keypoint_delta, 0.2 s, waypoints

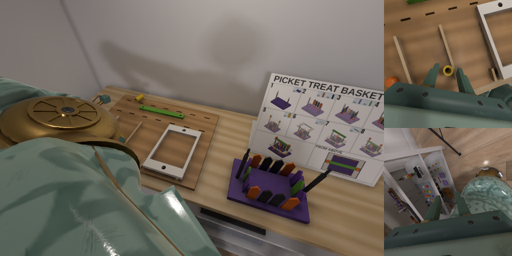R 241 833 -274, 21 76 62, -37 65 -67, 34. L -282 485 416, 33 90 28, 66 0 -75, 42. Base. Head 54 47. Camera 1371, 0 73 69, 100 0 0

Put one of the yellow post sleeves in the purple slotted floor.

R499500501503501498502501499 L501511500495501504501501497 B500499500 E497501
